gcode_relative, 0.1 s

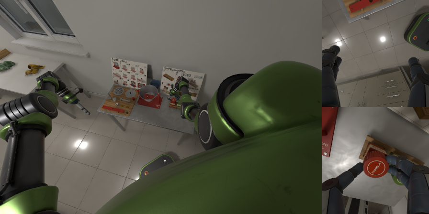R 550 -462 911, -3 -5 -100, -26 -96 6, 41, tips 0 -29 145, 12 28 146, -12 30 146. L 718 244 1141, 4 1 -100, -94 -34 -3, 126, tips 0 75 145, 12 -74 147, -12 -74 147. Base. Camera 94 -36 1802, 43 -26 -86, -52 -86 0

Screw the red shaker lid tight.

T1 G91 G1 X0.0 Y0.0 Z0.0 A0.0 B0.0 C0.0 S25.8
